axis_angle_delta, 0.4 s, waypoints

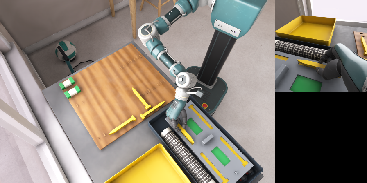R 637 103 71, 20 57 -80, 95 -32 2, 2, tips 15 35 124, 16 59 125, 7 45 63, -10 42 56, -22 41 51. Base. Camera 1013 168 1005, -38 -32 -87, -60 80 -3

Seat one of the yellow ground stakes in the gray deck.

position: 0.0 0.0 -0.6; rotation: -0.25 -0.87 -0.43 1.2; gripper: 0.0; thumb: 0.1 0.9 -0.3; index: 0.1 -0.9 -0.3; middle: 0.0 0.0 0.0; ring: 0.0 0.0 0.0; little: 0.1 -0.1 0.1
base: 0.0 0.0 0.0
